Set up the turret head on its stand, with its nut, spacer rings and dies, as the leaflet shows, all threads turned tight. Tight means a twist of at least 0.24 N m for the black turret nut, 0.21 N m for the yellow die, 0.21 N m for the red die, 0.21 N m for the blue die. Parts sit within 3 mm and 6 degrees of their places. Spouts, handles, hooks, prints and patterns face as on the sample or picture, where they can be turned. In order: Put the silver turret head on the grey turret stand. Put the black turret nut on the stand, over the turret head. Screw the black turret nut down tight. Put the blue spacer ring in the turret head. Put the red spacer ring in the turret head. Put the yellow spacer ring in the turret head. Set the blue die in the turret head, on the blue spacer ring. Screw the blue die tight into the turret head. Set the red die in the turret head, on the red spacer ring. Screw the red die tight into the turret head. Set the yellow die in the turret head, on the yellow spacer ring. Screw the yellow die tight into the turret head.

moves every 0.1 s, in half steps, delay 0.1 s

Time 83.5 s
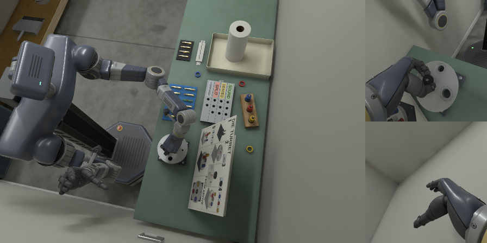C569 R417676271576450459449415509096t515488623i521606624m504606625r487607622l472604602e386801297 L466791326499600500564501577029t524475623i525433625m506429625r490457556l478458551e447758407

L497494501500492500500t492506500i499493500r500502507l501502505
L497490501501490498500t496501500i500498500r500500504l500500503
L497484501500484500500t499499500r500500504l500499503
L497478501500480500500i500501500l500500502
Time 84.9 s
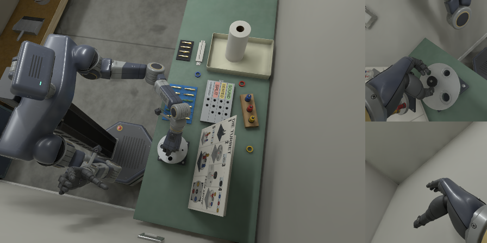C569 R417676271576450459449415509096t515488623i521606624m504606625r487607622l472604602e386801297 L466784326500600500541500591043t515482624i524425625m506424625r490460566l479461559e446759412

Lt500522500i495476500m499527471
Lt500525498i493478498m501524457
Lt500518497i494485496m501512468
hold
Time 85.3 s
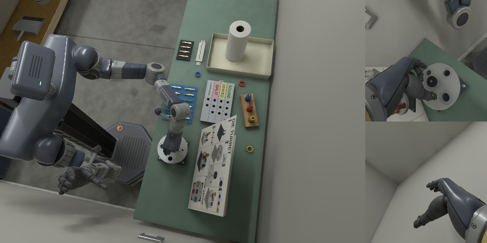C569 R417676271576450459449415509096t515488623i521606624m504606625r487607622l472604602e386801297 L466784326500600500541500591061t515503625i519401626m505453594r490460566l479461559e446759412

Lm500501494
Li500499500m500500495
hold
hold
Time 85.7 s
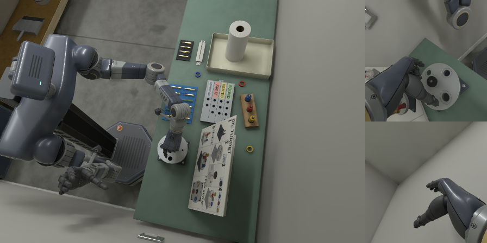C569 R417676271576450459449415509096t515488623i521606624m504606625r487607622l472604602e386801297 L466784326500600500541500591072t515512623i515394623m506457576r490460566l479461559e446759412

hold
L502490513499496497500t500491501i500504501
L508482532498492495500t500483502i500511502e499496534
L515488562496484488500t500485501i500512501e493504565
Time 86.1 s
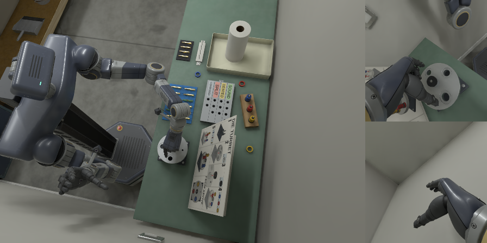C569 R417676271576450459449415509096t515488623i521606624m504606625r487607622l472604602e386801297 L466784327500600500540500592069t515510623i515396624m506456574r490460566l479461559e446759413

L519498587495478484500t500488500i500513500
L525506600494474481500t500489500i500511500
L526510602492470480500t500494500i500512500
L526516602493470483500t500495500i500506500
